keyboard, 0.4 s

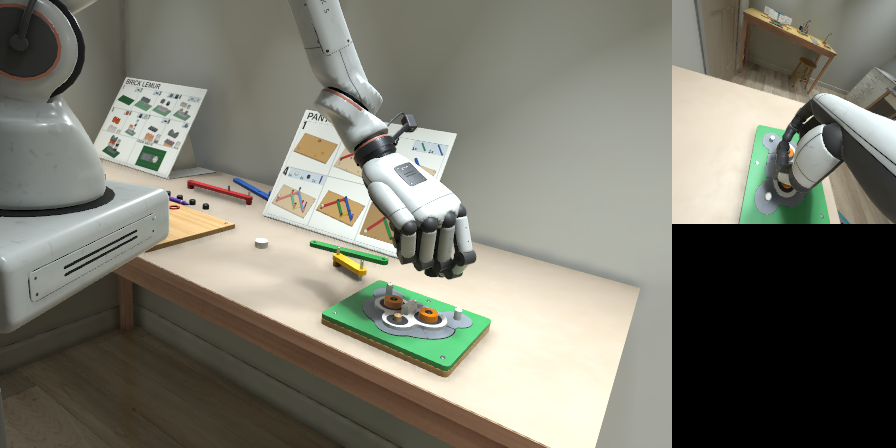R 175 289 705, 21 97 10, 61 -5 -79, 6, tips 24 47 154, 25 85 156, 9 64 89, -14 60 80, -31 60 72. Base. Camera 369, 3 30 95, 100 -9 0

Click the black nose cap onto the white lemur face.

> a44 f25 s45 e7 x6
